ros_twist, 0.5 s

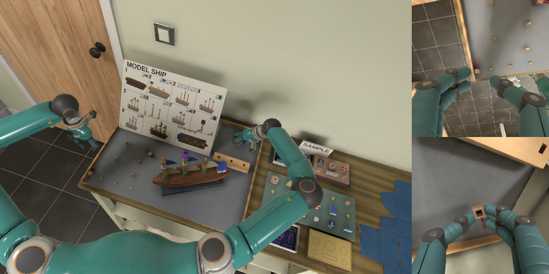R 608 -387 852, 28 36 -89, -1 93 37, 9, tips 0 -14 145, 12 12 147, -12 11 146. L 487 218 985, 0 0 -100, -51 -86 0, 27, tips 0 22 145, 12 -22 146, -12 -22 147. Base. Camera -24 -144 1839, 55 -8 -83, -2 -100 8

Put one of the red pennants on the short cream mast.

right_twist: {linear: {x: 0.038, y: 0.031, z: 0.011}, angular: {x: 0.06, y: -0.48, z: 0.44}}
right_gripper: {position: 0.000}
right_thumb: {thumb_x: 0.000, thumb_y: 0.000, thumb_z: 0.000}
right_index: {index_x: 0.000, index_y: 0.000, index_z: 0.000}
right_middle: {middle_x: 0.000, middle_y: 0.000, middle_z: 0.000}
left_twist: {linear: {x: 0.000, y: 0.000, z: 0.000}, angular: {x: 0.00, y: 0.00, z: 0.00}}
left_gripper: {position: 0.027}
left_thumb: {thumb_x: 0.000, thumb_y: 0.000, thumb_z: 0.000}
left_index: {index_x: 0.000, index_y: 0.000, index_z: 0.000}
left_middle: {middle_x: 0.000, middle_y: 0.000, middle_z: 0.000}
cmd_vel: {linear: {x: 0.000, y: 0.000}, angular: {z: 0.000}}
